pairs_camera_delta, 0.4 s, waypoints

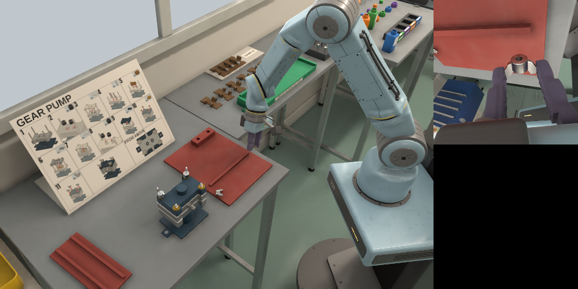R 108 5 1195, -10 92 39, 62 -24 75, 31. Base. Camera 884, 0 -73 -68

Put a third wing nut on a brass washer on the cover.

position x=-44 y=+15 z=-64 rotation rx=-20.4 ry=+15.3 rz=-2.2 grip=-30 | base forward=+0 left=+0 turn_left=+0.0
